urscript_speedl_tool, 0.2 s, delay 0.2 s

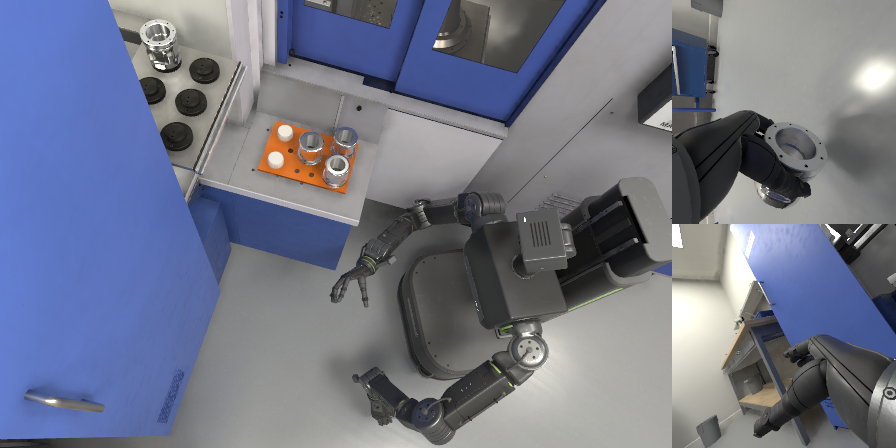R 201 1344 348, -6 7 -100, -89 -46 2, 81, tips 12 -10 103, 18 88 105, 3 89 105, -11 90 102, -24 88 86. L 369 1764 86, 51 85 12, 11 -21 97, 65, tips 14 -1 106, 17 -80 106, 4 -78 105, -10 -77 102, -24 -79 90. Base. Camera 1872, 10 91 40, 99 -11 0

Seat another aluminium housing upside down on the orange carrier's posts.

speedl(in_tool([0.013, 0.010, 0.001, 0.00, 0.00, 0.00]), a=5) # right
rq_move(0) # right
set_thumb([0.000, 0.000, 0.000]) # right
set_index([0.000, 0.000, 0.000]) # right
set_middle([0.000, 0.000, 0.000]) # right
set_ring([0.000, 0.000, 0.000]) # right
set_little([0.000, 0.000, 0.000]) # right
speedl(in_tool([-0.008, 0.003, -0.014, 0.00, 0.00, 0.00]), a=5) # left
rq_move(95) # left
set_thumb([-0.008, -0.001, 0.000]) # left
set_index([0.000, 0.000, 0.000]) # left
set_middle([0.000, 0.000, 0.000]) # left
set_ring([0.005, 0.007, 0.000]) # left
set_little([0.000, 0.000, 0.000]) # left
set_base([0.000, 0.000, 0.00])
